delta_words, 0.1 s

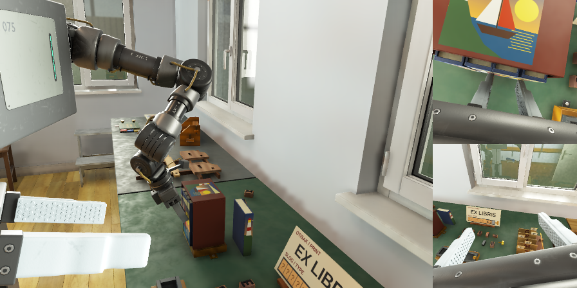R -86 142 223, 83 30 46, 54 -24 -81, 110. L -96 487 848, 43 89 15, 33 0 -95, 38. Camera 611, 1 29 96, 100 -2 0

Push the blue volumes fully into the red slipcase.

R right 0 tipaway 0 L left 6 up 6 near 9 tipnear 2 ccw 2 open 14
